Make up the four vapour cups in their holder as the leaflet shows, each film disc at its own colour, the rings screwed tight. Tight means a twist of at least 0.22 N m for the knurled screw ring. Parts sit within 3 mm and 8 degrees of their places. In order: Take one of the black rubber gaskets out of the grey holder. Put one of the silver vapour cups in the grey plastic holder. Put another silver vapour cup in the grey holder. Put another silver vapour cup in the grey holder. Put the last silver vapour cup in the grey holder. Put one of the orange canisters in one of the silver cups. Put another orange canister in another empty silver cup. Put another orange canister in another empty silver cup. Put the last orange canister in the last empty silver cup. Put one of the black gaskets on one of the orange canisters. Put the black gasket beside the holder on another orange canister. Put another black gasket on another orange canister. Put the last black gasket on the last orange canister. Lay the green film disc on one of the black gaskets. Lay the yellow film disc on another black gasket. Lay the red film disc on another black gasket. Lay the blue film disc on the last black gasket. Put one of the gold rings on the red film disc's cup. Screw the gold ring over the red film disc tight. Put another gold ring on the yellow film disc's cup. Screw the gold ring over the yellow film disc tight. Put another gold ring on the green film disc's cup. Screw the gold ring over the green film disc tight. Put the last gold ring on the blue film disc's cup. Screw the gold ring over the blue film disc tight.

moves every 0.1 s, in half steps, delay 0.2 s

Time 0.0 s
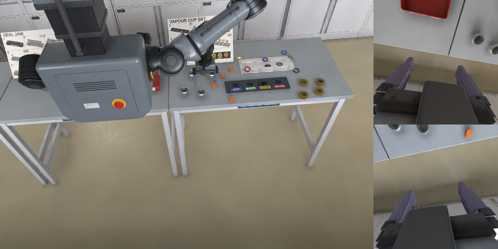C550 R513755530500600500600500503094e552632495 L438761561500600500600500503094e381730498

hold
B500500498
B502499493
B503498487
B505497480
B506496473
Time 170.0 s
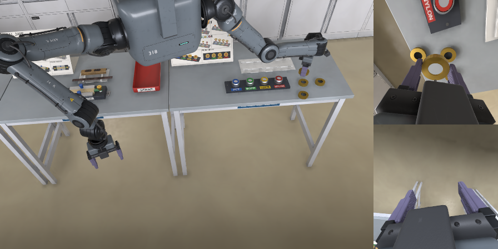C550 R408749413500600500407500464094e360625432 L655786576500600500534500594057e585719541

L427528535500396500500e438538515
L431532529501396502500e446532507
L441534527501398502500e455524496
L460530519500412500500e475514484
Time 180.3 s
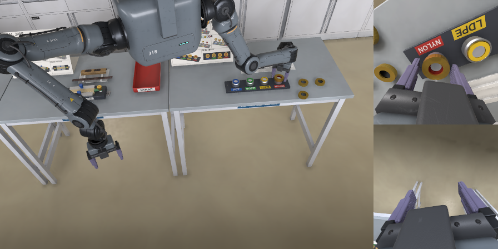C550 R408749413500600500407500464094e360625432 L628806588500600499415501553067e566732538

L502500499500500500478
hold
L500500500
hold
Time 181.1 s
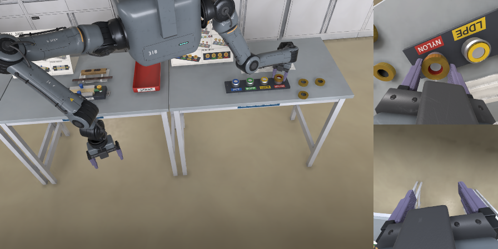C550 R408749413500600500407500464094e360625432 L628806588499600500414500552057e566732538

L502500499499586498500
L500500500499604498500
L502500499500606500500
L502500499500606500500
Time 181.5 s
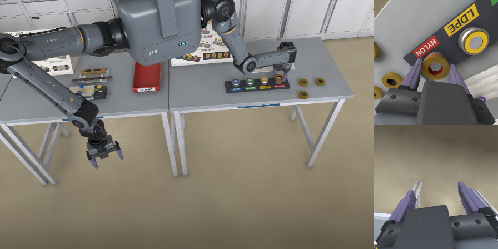C550 R408749413500600500407500464094e360625432 L628806588500600500437500577057e563733540

L500500500499606498500
L500500500499604498500
L500500500500604500500
L502500499500606500500
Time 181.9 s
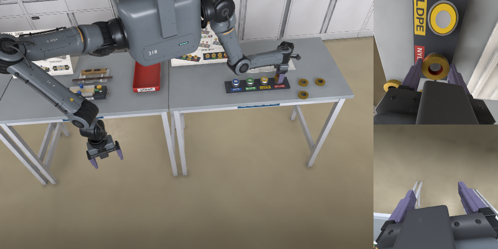C550 R408749413500600500407500464094e360625432 L628806588500600500513500599057e555736542

L502500499500606500500
L500500500500606500500
L500500500500606500500
L502500499500606500500
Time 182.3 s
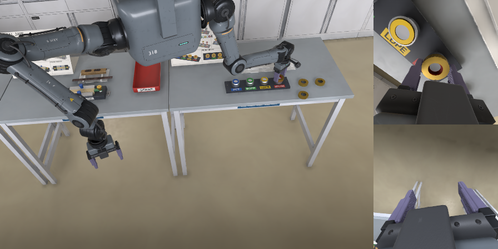C550 R408749413500600500407500464094e360625432 L628806588500600500581500559057e551737544

L502500499498604501500e496498522
L502500499498604501500
L502500499499606498500
L502500499499606498500
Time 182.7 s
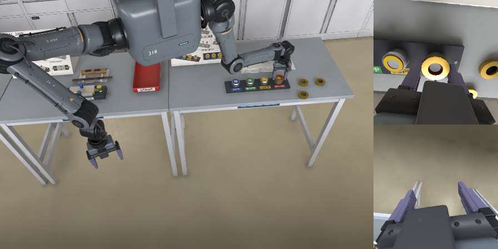C550 R408749413500600500407500464094e360625432 L628807588499600500598501482057e549737547

L502500499500606500500
L502500499500606500500
L502500499499606498500
L502500499499606498500
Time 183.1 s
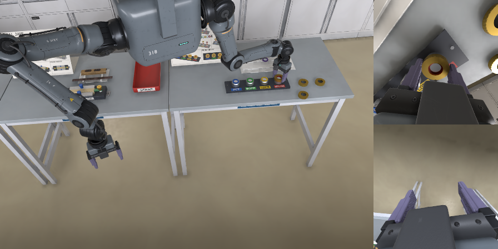C550 R408749413500600500407500464094e360625432 L628807588499600500555500416057e549736552

L502500499500606500500
L502500499500606500500
L502500499500606500500
L502500499500604500500
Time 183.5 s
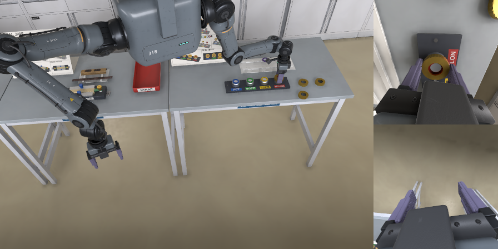C550 R408749413500600500407500464094e360625432 L628807588500600500477500403057e551734560

L502500499498604501500
L502500499498606501500
L502500499499606498500
L502500499499606498500
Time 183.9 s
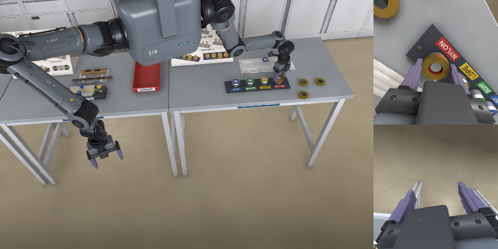C550 R408749413500600500407500464094e360625432 L628807588499600500414499449057e553728571

L502500499499606498500
L502500499500606500500e510472535
L502500499500604500500
L502500499499604498500
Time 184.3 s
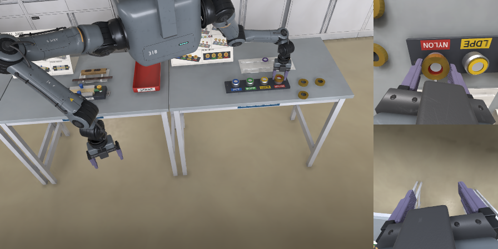C550 R408749413500600500407500464094e360625432 L628807588500600499404500529057e555721582

L502500499499598498500
L502500499502562499500
hold
L500500500499502498500
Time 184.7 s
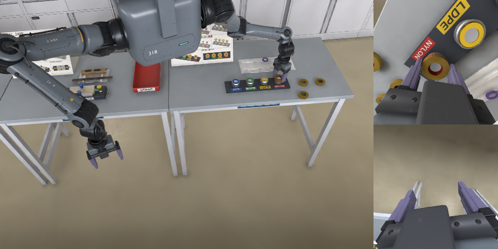C550 R408749413500600500407500464094e360626432 L628807588499600499452500588057e558714589

hold
hold
L502500499500500500514
L502500499500500500510
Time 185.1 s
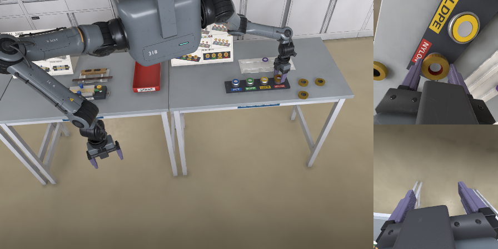C550 R408749413500600500407500464094e360626432 L628807588500600500461500592057e558713590

hold
L500500500
L498500501500492500500e494508493
L500500500500454500500e491520482
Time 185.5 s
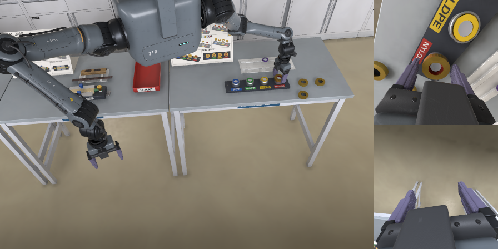C550 R408749413500600500407500464094e360626432 L628807588500600500461500592071e558713590

L500500500500414500500
L500500500500396500500
L500502500501392502500e488532464
L500502500501392502500
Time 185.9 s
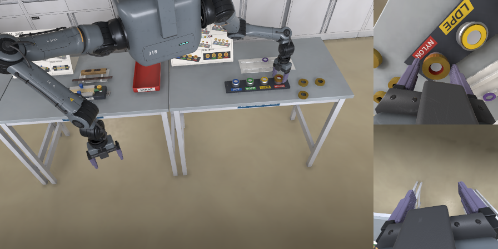C550 R408749413500600500407500464094e360625432 L628807588500600500432500574067e557717587

L499500498502392499500
L500500500502392499500e488532458
L500500500500394500500
L500500500501394502500
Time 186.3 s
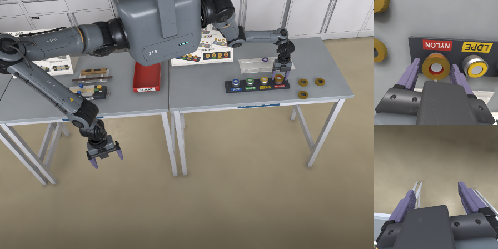C550 R408749413500600500407500464094e360625432 L628807588500600500400500500067e554723579

L500500500502392501500e491528444
L500502500502392499500
L499502498500394500500
L501500502500394500500
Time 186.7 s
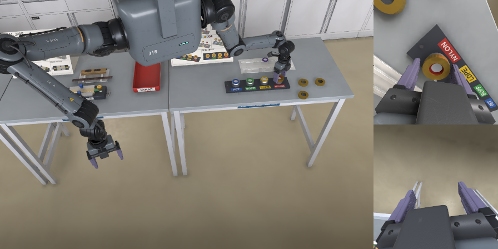C550 R408749413500600500407500464094e360625432 L628807588500600500440500420067e552731565

L502498499502392499500
L499500498502392501500
L500502500500394500500
L501500502502394499500
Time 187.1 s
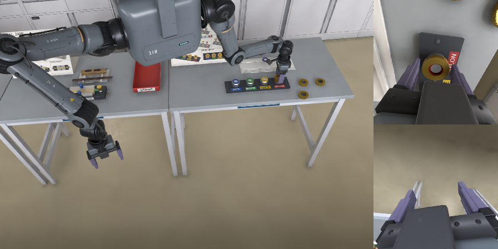C550 R408749413500600500407500464094e360625432 L628807588500600500508500400067e551734557

L498500501502394501500
L501500498502394499500
L502500499502394499500
L500500500500394500500
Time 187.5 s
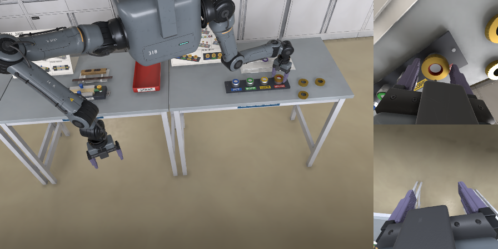C550 R408749413500600500407500464094e360625432 L628807588499600500578500438067e549736550

L501498502500394500500
L500500500502392499500
L500500500502392501500
L500500500501394502500
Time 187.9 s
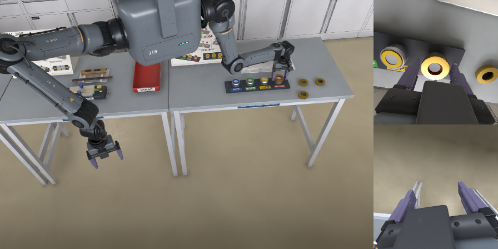C550 R408749413500600500407500464094e360625432 L628807588500600499599500515067e549737546

L502500501500394500500e511498493
L500500500502394499500
L498500501502400501500
L502500499501438502500
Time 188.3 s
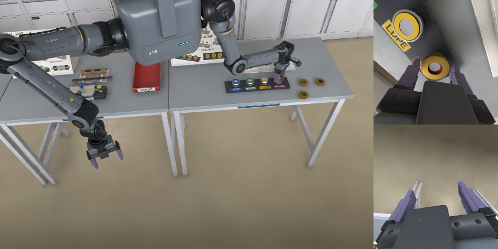C550 R408749413500600500407500464094e360625432 L628807588500600499556501583067e552737543

L502500499500480500500
L498500501
hold
L501500502500500500478
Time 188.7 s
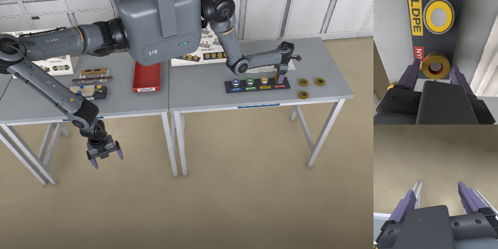C550 R409749413500600500407500464094e360625432 L628807588500600500511500599067e554736542

hold
hold
hold
hold
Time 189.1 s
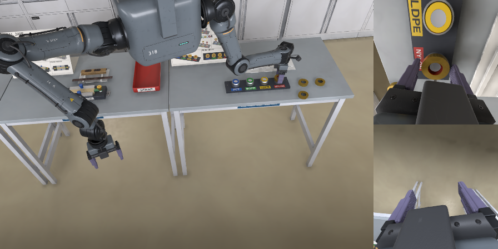C550 R408749413500600500407500464094e360625432 L628807588500600500511500599067e554736542

hold
L500500500500508500500
L500500500500546500500
L500500500500586500500
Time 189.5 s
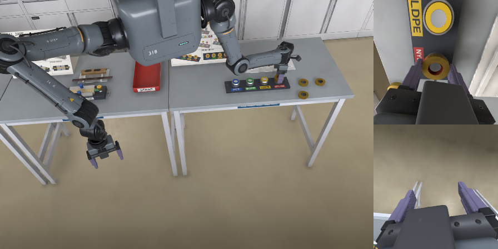C550 R408749413500600500407500464094e360625432 L628807588500600500511500599057e554736542

L500500500500604500500
L500500500500608500500
L500500500500608500500
L502500499500606500500
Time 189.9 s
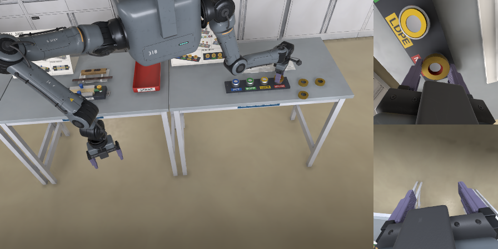C550 R408749413500600500407500464094e360625432 L628807588500600500561500579057e551737544

L502500499500606500500
L502500501499606498500
L502500501499606498500
L502500501500608500500
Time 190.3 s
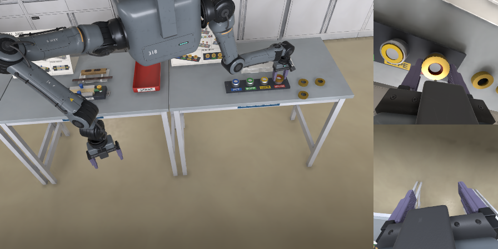C550 R408749413500600500407500464094e360625432 L628807588499600500600501509057e549737546

L504500501500608500500
L504500501499606498500e507494531
L504500501499606498500
L502500501499606498500
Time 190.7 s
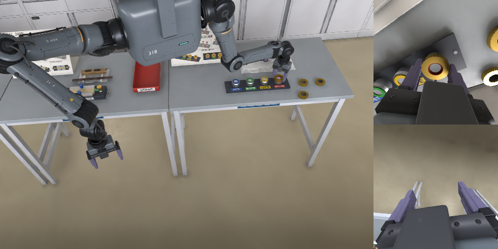C550 R408749413500600500407500464094e360625432 L628807588499600500574501433056e549736550

L504500499500606500500
L504500499500608500500
L504500499499608498500
L504500499499606498500
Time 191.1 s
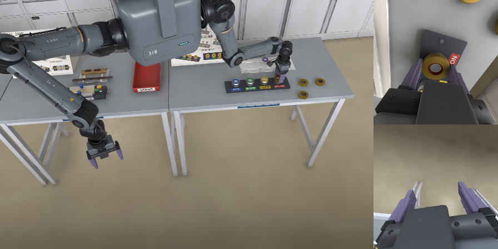C550 R408749413500600500407500464094e360625432 L628807588499600500502500400056e550734558

L504500499500606500500
L504500499500606500500
L504500499499606498500
L502500499498608499500
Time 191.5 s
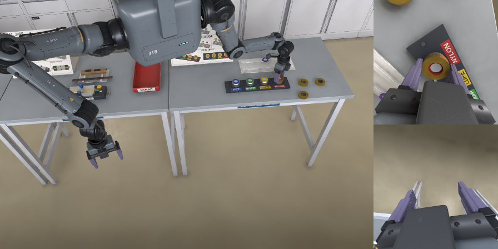C550 R408749413500600500407500464094e360625432 L628807588499600500428500430056e553730569

L501500498500606500500e511470540
L501500498500606500500
L501500498500606500500
L502500499500602500500e511472532
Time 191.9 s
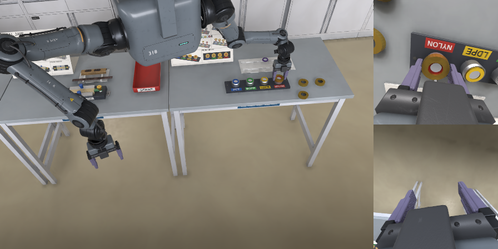C550 R408749413500600500407500464094e360625432 L628807588499600500400499505056e555723580

L501500498499580498500
L501500498498554499500
L501500498498530501500
hold
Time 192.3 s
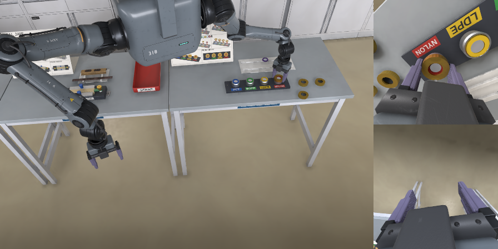C550 R408749413500600500407500464094e360625432 L628807588499600500428499569056e557717587

L502498499499508498500
hold
hold
L504498499500524500500
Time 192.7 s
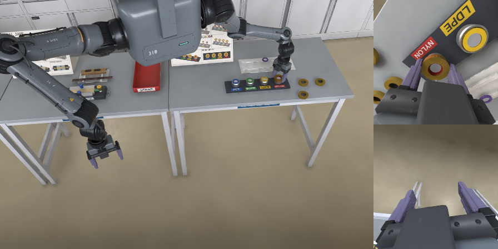C550 R408749413500600500407500464094e360625432 L628807588499600500436500577056e557716588

L504498499500544500500
L504498499499540498500
L501498498499526498500
hold
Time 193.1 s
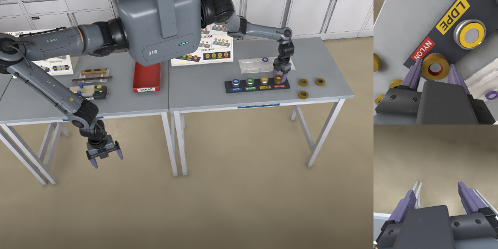C550 R408749413500600500407500464094e360625432 L628807588499600500448499586057e558714589

L501500498500508500500
hold
hold
L501500498500502500514
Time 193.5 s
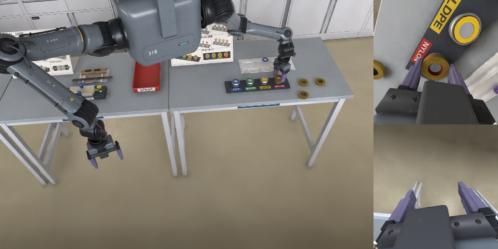C550 R408749413500600500407500464094e360625432 L628807588500600500458500591057e558713590

L501500498500502500511
hold
hold
hold
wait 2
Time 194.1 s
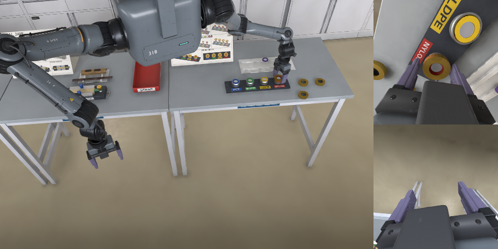C550 R408749413500600500407500464094e360625432 L628807588500600500459500591068e559713590

hold
L500486500497474497500e486512494
L502472499495444495500e475520490
L504458501495418495500e474522488
L514446498492402494500e480520489
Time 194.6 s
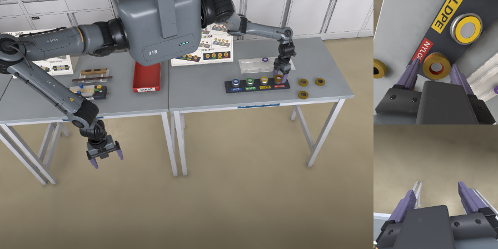C550 R408749413500600500407500464094e360625432 L628806588501600499452501588068e557714590

L522444498488396495500e495498505
L531448498486394495500e509472526
L541450499485394498500e520458534
L546456496483394498500e528454534
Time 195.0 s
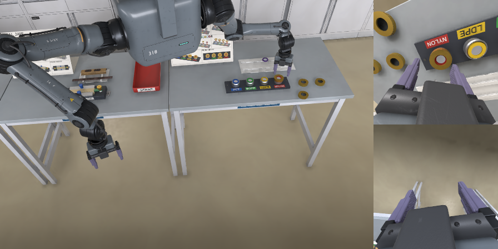C550 R408749412500600500407500464094e360625432 L631796587507600495407508536068e553717589

L550460494479394500500e531452529
L553462496477396500500e527474509
L553464496477396500500e526506480
L552466494474396503500e524520468
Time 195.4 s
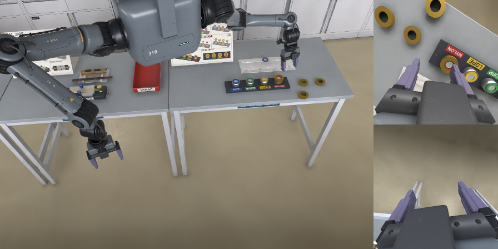C550 R408749413500600500407500464094e360625432 L641786587514599491410509457068e558707596

L552464494472398504500e530514467
L553464496472398506500e531510469
L553464496469398507500e533506470
L553464496467398507500e533504470
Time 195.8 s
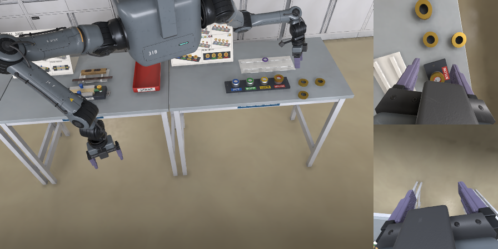C550 R408749413500600500407500464094e360625432 L652777586522597487468494406068e564709591

L553464496467400507500e535502470
L555464495465400510500e533498470
L553464496461402511500e537496469
L553464496460402511500
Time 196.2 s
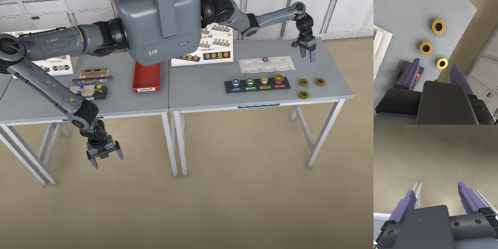C550 R408749413500600500407500464094e360625432 L664769585529594483542471414068e572710584

L553464496458404512500
L553462496456404512500
L553464496456406514500
L553464496455406517500e536496449
